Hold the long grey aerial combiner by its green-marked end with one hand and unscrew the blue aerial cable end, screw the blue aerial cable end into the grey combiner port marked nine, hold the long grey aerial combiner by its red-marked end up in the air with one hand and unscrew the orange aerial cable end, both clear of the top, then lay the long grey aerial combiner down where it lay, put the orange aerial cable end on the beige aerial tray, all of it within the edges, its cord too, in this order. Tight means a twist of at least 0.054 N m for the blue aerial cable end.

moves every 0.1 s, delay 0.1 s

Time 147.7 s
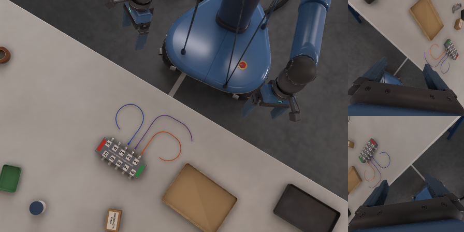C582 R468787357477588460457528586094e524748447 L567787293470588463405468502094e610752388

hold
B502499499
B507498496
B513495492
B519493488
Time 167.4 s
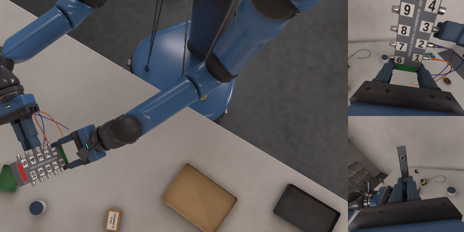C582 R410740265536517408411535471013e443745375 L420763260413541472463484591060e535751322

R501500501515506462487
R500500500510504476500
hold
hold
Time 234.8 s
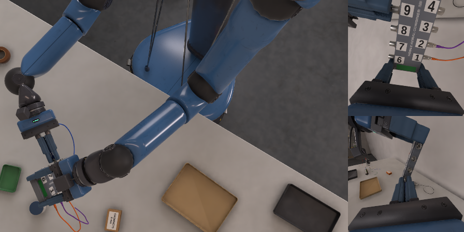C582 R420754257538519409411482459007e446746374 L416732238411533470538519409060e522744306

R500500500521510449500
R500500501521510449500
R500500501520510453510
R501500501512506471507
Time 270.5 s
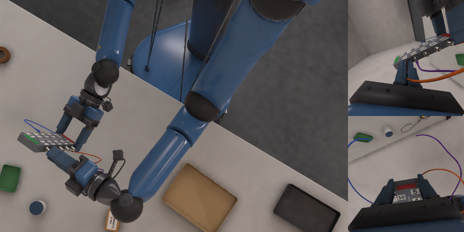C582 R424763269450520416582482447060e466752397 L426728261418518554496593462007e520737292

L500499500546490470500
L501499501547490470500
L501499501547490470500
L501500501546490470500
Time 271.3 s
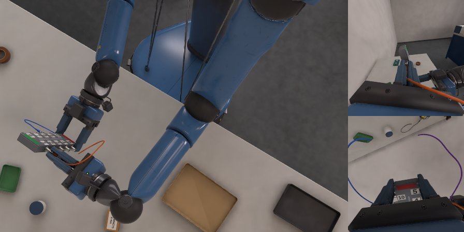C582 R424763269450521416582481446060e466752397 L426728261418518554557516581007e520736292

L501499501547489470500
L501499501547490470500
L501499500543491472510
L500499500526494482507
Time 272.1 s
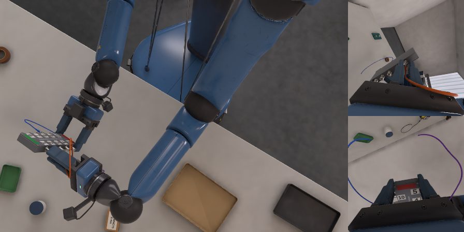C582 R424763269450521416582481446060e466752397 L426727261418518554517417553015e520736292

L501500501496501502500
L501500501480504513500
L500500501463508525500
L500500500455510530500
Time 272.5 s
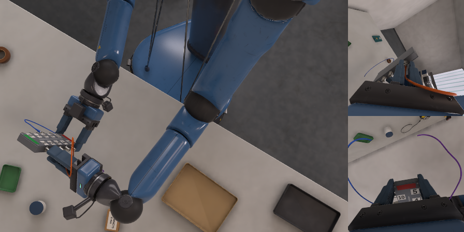C582 R424763269450521416582481446060e466752397 L426727261418518554526427564014e520737292

L500499500453510530500
L501499500454510530500
L501500501454511530500
L500500501453510531500
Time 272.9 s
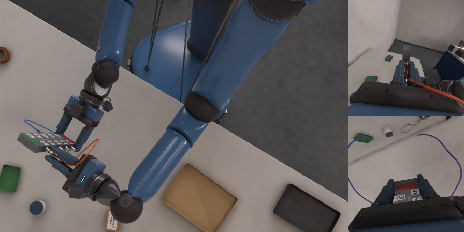C582 R424763269450521416582481446060e466752397 L426727261418518554555502583014e520737292

L500499501453510531500
L500499500454510530500
L500499500454510530500
L501500500453511530500
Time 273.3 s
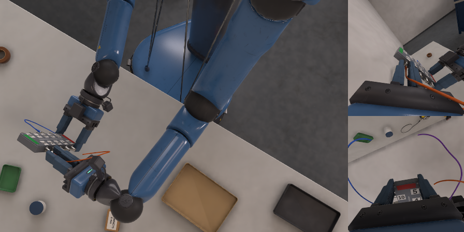C582 R424763269450521416582481446060e466752397 L426727261418518554546577545014e520737292

L501500501453511530500
L500499501454510531500
L500499501454510531500
L500499500454510530500
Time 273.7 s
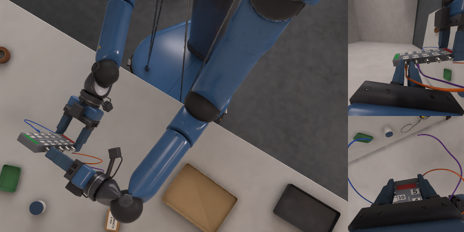C582 R424763269450521416582481446060e466752397 L426727261418519554510598482014e520737292

L500500500453510530500
L501500500453510530500
L501499501454510530500
L500499501454510531500
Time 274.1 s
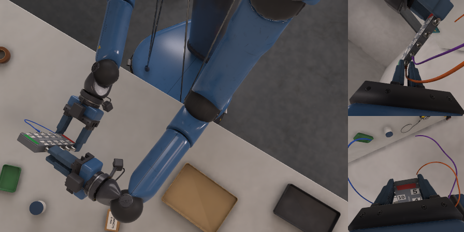C582 R424763269450521416582481446060e466752397 L426728261417518553460547421014e520737292

L500500500453511531500
L500500500453510530500
L500499500454510530500
L501499501454510530500
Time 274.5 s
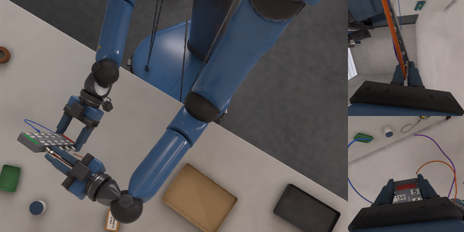C582 R424763269450521416582481446060e466752397 L426727261417518554444464426014e520737292

L501499501457509528486
L501500501473506518500
hold
hold
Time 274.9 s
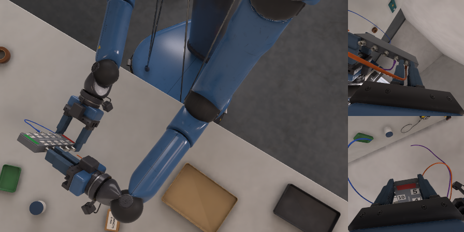C582 R424763269450521416582481446060e466752397 L426727261418518554461413470014e520737292

L500499500500500500500
hold
hold
hold
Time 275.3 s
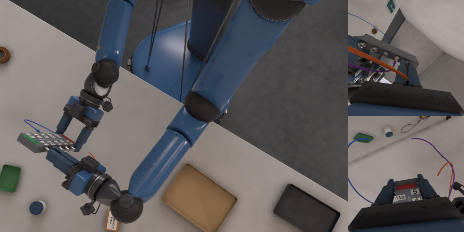C582 R424763268450521416582481446060e466752397 L426727261418518554462412471007e520737292

hold
hold
hold
hold
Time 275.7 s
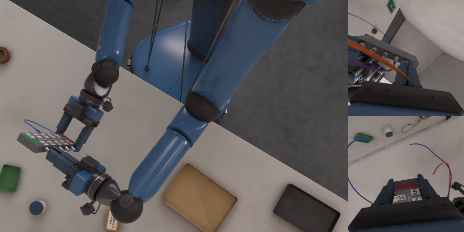C582 R424763269450521416582481446060e466752397 L426727261418518554462412471007e520737292

hold
hold
hold
L500499500520495487500
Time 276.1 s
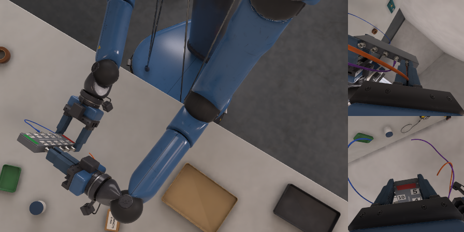C582 R424763268450521416582481446060e466752397 L426727261418518554462412471007e520737292

L500499500540491474500
L500499500545490470500
L501500501546490470500
L501500501546490470500
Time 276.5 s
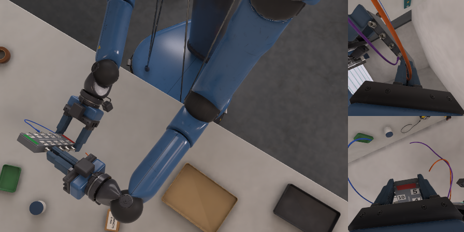C582 R424763269450521416582481446060e466752397 L426727261418518554445452432007e520737292

L501500500546490470500
L500499500547490469500
L500499501547490469500
L500500501546490470500
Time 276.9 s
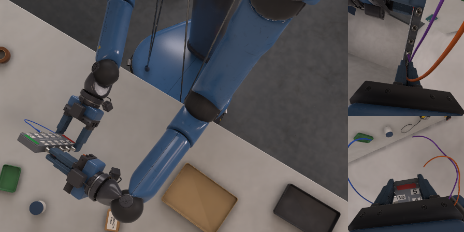C582 R424763269450521416582482446060e466752397 L426727261417518553451524416007e520737292

L501500501546490470500
L501500501547490470500
L501500501546490470500
L501499501546490470500
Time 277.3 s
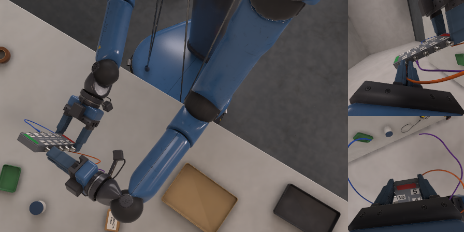C582 R424763269450520416582481447060e466752397 L426727261417518553496593463007e521737292

L500499501546490470500
L500500500547490470500
L500499500547490470500
L501499501546490470500
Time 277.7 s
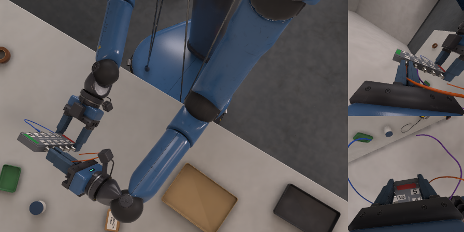C582 R424763269450520416582481447060e466752397 L426728261417518553536590525007e520737292

L501499501546490470500
L501499501547490469500
L500499500547490470500
L500499500546490470500
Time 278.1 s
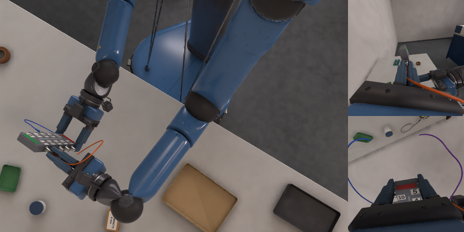C582 R424763269450520416582481447060e466752397 L426728261418519554556516581007e520737292

L500499500546490470500
L500499501546490470500
L501499501543490472510
L501499501527494483507
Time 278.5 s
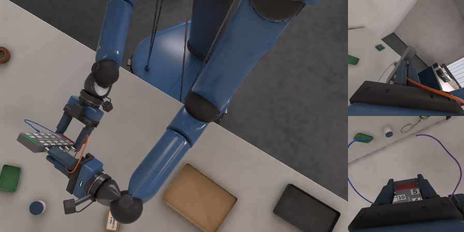C582 R424763268450521416582481446060e466752397 L426728261418518554532436570007e520736292

L500499500509498494500
L500499500
L500500501497501502500
L501500501480505513500
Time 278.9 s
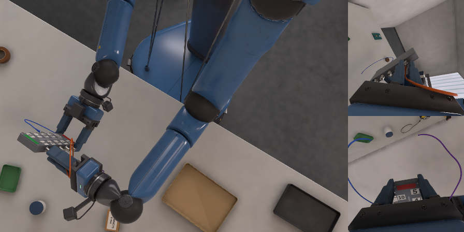C582 R424763269450521416582481446060e466752397 L426727261418518554517417554014e520736292

L501499500462508525500
L501499500455510530500
L500500501454510530500
L500500501454510531500
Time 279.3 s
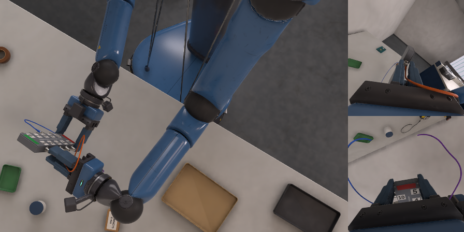C582 R424763269450521416582481446060e466752397 L426727261418518554544461581014e520736292

L500500501454511531500
L500499500453510530500
L501499500453510530500
L501500501454510530500
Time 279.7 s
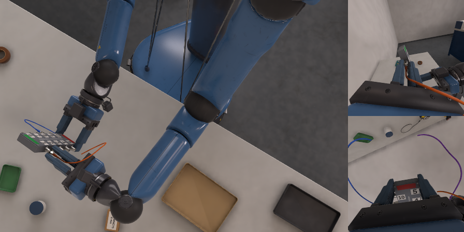C582 R424763269450521416582481446060e466752397 L426727261418518554556544570014e520737292

L500500500454510531500
L500499500454511530500
L500499500453511530500
L500500501453510531500
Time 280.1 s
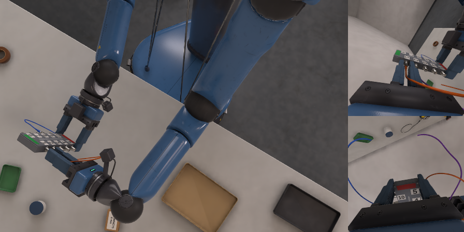C582 R424763269450521416582481446060e466752397 L426727261418518554528596510014e520736292

L501500501454510530500
L501499501454510530500
L500499500454510531500
L500499500453510531500
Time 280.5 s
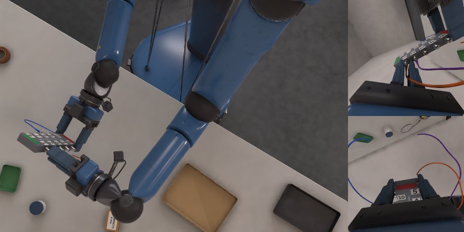C582 R424763269450521416582481446060e466752397 L426727261418518554480579442014e521737292

L500499500453510530500
L501500501454510530500
L501500501454510530500
L500499500454510530500
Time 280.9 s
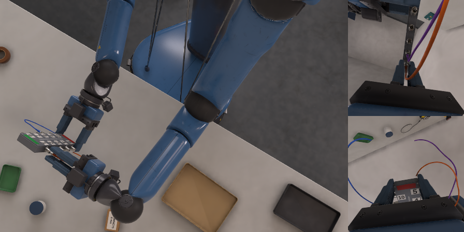C582 R424763269450521416582481446060e466752397 L426727261417518554447506416014e521737292

L500499500453510531500
L500500501453510530500
L501500501457509528486
L501499501474506517500
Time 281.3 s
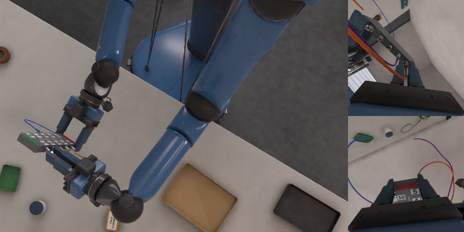C582 R424763269450521416582481446060e466752397 L426728261417518553452428450014e520737292

L500499500491502506500
L500499500
hold
hold
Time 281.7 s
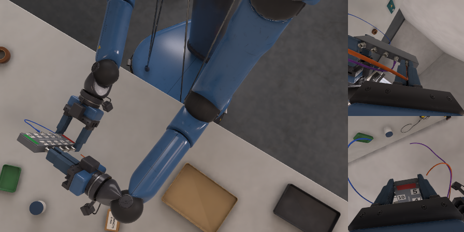C582 R424763269450521416582481446060e466752397 L426727261417518554462412471008e520737292

hold
hold
hold
hold
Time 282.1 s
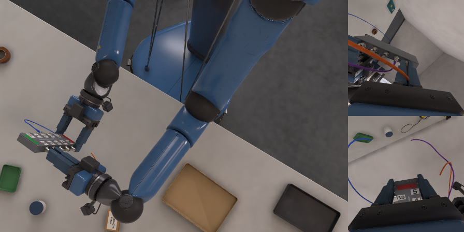C582 R424763269450521416582481446060e466752397 L426727261417518554462412471007e521737292

hold
hold
hold
hold
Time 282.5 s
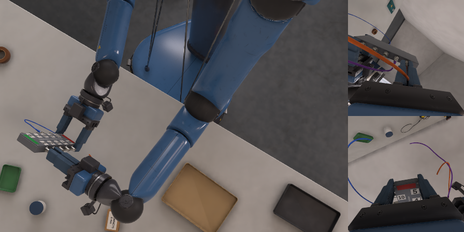C582 R424763269450521416582481446060e466752397 L426727261417518554462412471007e521737292

L500499501503499498500
L500499501520496487500
L500500500538492476500
L501500500545490471500
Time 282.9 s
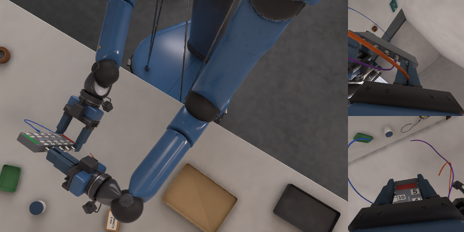C582 R424763269450520416582481446060e466752397 L426727261417518554456421458007e520737292

L501499500546490470500
L500499501546490469500
L500499501546490469500
L500500501547490470500
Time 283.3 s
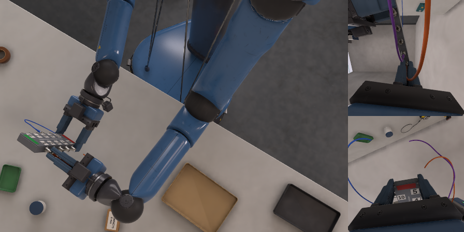C582 R424763269450521416582481446060e466752397 L426727261417518553445492417007e521737292

L501500501547490470500
L501500500546490470500
L501500500546490470500
L500499501546490470500
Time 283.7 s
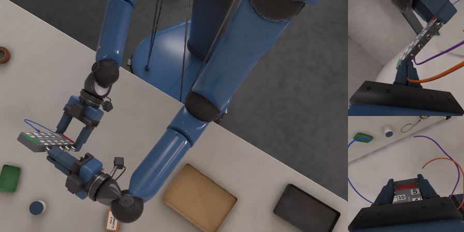C582 R424763269450520416582481447060e466752397 L426727261417518553468562429007e521737292

L500499501546490469500
L500499501547490469500
L501500501547490470500
L501500501546490470500
